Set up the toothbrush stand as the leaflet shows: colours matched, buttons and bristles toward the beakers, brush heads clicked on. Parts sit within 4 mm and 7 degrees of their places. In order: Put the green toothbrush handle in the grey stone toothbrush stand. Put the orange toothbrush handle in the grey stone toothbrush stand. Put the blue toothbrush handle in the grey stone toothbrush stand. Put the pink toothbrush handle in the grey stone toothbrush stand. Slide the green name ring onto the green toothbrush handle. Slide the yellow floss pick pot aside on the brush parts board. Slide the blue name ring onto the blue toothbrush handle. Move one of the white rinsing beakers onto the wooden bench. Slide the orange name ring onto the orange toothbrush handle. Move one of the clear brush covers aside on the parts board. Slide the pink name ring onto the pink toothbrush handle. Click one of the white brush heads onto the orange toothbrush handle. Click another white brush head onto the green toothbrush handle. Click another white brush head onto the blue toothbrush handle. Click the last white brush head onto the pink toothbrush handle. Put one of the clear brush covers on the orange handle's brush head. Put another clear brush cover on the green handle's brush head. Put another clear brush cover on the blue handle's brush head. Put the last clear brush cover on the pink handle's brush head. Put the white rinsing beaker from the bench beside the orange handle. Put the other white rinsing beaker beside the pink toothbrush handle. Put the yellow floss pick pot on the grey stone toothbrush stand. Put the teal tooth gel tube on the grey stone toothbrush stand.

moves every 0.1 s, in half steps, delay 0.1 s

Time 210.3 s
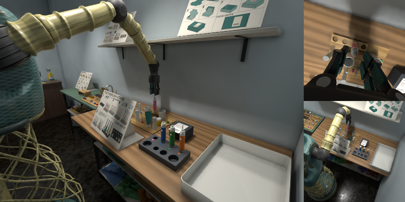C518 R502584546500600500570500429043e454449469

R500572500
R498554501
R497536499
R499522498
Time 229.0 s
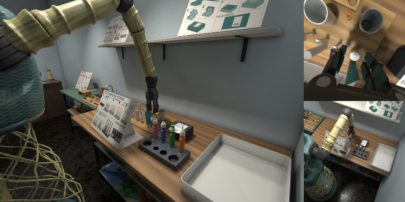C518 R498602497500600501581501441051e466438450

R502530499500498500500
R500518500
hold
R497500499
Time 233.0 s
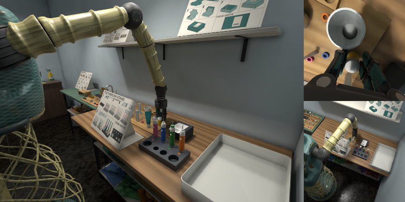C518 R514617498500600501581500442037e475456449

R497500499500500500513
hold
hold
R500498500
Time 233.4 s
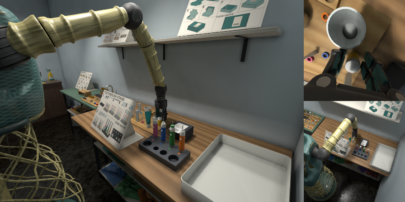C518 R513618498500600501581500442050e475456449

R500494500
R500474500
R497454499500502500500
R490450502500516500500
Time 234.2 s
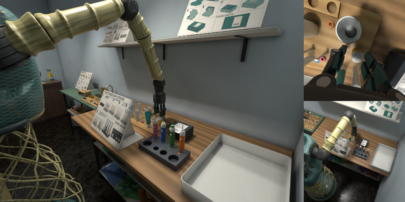C518 R508606499500600501562500422050e467444453

R459488518498560501500
R460492520500558500500
R461498517500556500482
R464500511500544500500
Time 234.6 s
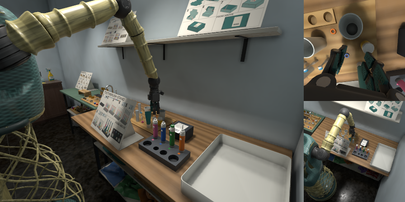C518 R500604503500600500522500402050e457441462

R470500509500530500500
R483498504500516500500
hold
R500500500
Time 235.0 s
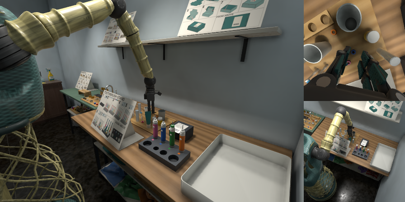C518 R494604504501600500502500400032e453440466

hold
hold
hold
R500520500
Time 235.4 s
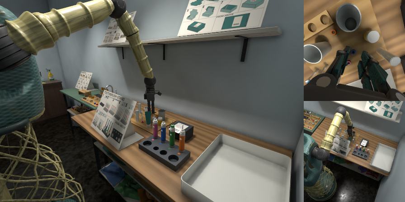C518 R494604504500600500503500400032e453440466

R500542500
R499564498
R500572500
R498566501
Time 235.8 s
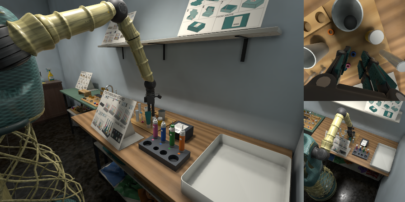C518 R495617504500600500503500400032e456450468

R498550501
R498532501
R500520500
hold
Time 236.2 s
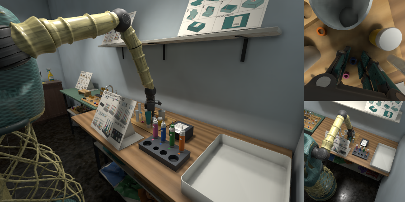C518 R494625504500600500503500400032e457458470

hold
hold
R498500501500500500468
hold
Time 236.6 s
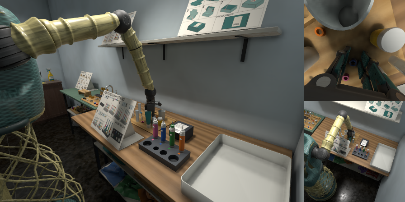C518 R495625504500600500503500400032e457458470

R500500500
hold
hold
hold
R502474499
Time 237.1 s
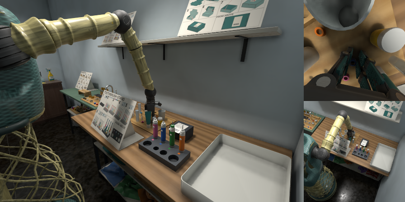C518 R495625504500600500503500400019e457458470

R508448494
R523426484500494500500
R534418472500486500500
R540420455500482500500
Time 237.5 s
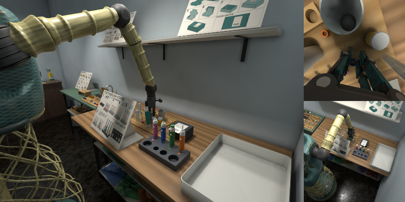C518 R498613502501600501506501400019e458446464

R537428441498480501500
R529438429498480501500
R522446419498480501500
R516454411498478501500
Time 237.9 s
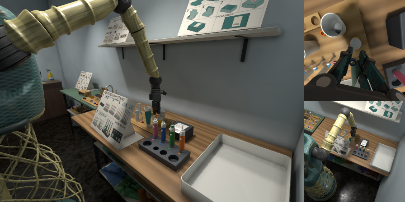C518 R506597486501600501523501403019e463432449

R517458408498478501500
R517462405500478500500
R516464407500476500500e525460410
R516464407498472501500
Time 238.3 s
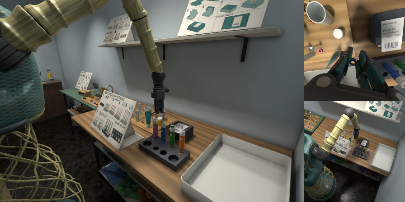C518 R510588465501600501540501408019e469422430

R516462407498468501500
R517462408498466501500
R515462409497464499500
R512468416499466498500
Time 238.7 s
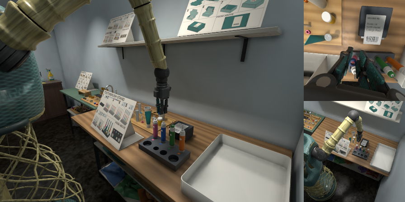C518 R514581447500600501559501420019e472415409

R510478427500472500500
R506490445498484501500
R505498465
R503502486
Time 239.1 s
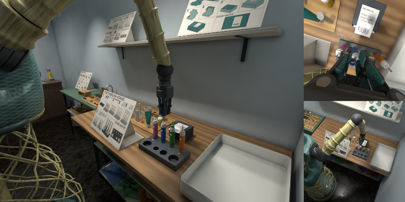C518 R516577432500600501572501431019e473412397

hold
hold
hold
R500520500
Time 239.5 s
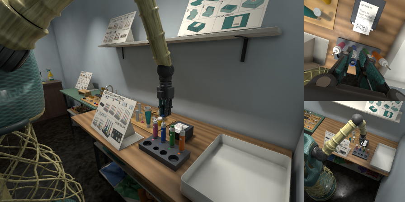C518 R516577432500600500572500431019e473412397

R498540501
R499540503
R501528502
R498522501
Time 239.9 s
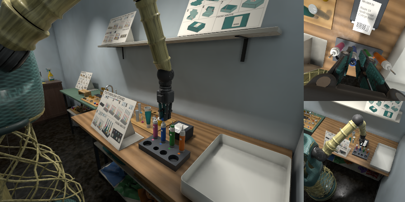C518 R516585432500600500572500431019e477418400

R497518499
R498510501
hold
hold
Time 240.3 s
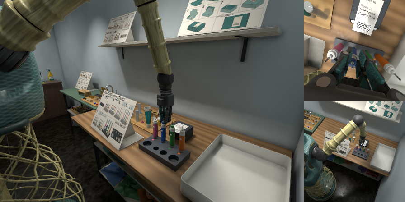C518 R516588432500600500572500431019e478420401

hold
R499502498500498500512
hold
hold
